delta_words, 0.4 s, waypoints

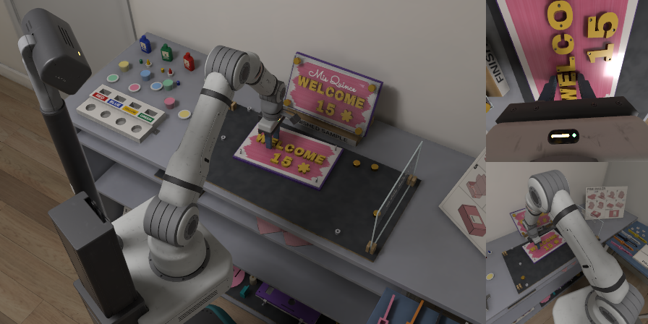R 34 1449 1395, 0 100 0, -49 0 -87, 42. Base. Camera 1487, -3 74 67, 100 5 0

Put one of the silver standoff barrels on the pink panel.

R left 3 up 18 away 6 tipaway 0 close 14 B501500500
